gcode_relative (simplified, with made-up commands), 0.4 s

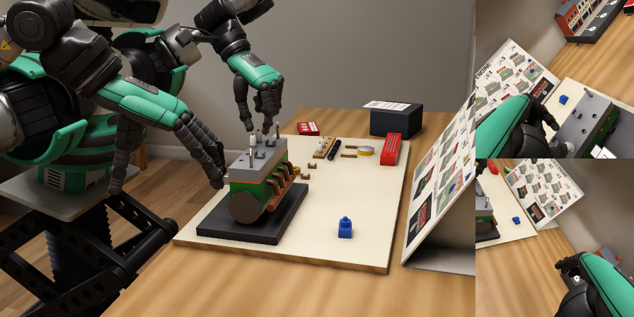R 458 -398 1027, 0 1 -100, 87 50 1, 96, tips 15 -12 123, 21 106 124, 4 106 125, -13 107 122, -28 104 102. L 445 -23 984, 0 0 -100, -94 35 0, 11, tips 15 -28 125, 16 -65 126, 6 -43 70, -10 -39 64, -21 -38 57. Base. Camera 759 -907 1256, -35 87 -34, 93 36 -6

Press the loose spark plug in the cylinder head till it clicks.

T2 G91 G1 X4.5 Y-1.6 Z-4.8 A0.2 B0.2 C0.0 S10.6
T2 M100 (middle) 0.1 0.2 2.5
T2 M100 (ring) 0.1 -0.2 1.7
T2 M100 (little) -0.8 -1.5 1.5
